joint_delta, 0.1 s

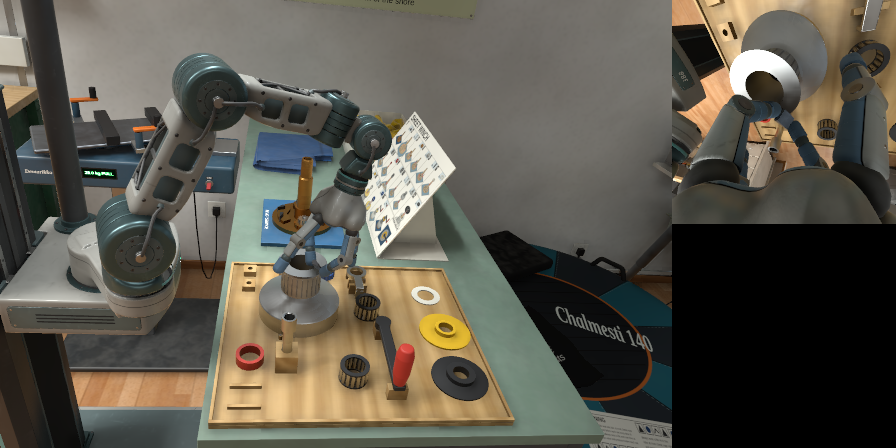R joints 55 -75 20 94 17 83 57, 466 -53 996, -27 -14 -95, 59 -81 -5, 20, tips 0 -19 157, 97 0 156, 0 20 157, -98 0 155. Torso joints 581. Base. Camera 374 -851 1550, 13 86 -50, 99 -9 10

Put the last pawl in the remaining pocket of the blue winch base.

R293662518533838518207485t500505497i500500500m500491496 B500500500
